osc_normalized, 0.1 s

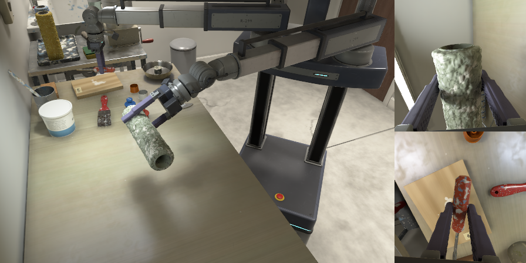R 324 -827 101, 1 0 -100, 92 38 1, 23. L 771 -357 240, 73 -54 -42, -30 29 -91, 61. Camera 1302 57 750, -72 -31 -63, -40 92 1

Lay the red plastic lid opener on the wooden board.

[-0.007, -0.012, -0.001, 0.000, 0.000, 0.000, 0.99, 0.000, 0.000, 0.000, 0.000, 0.000, 0.000, -0.28]
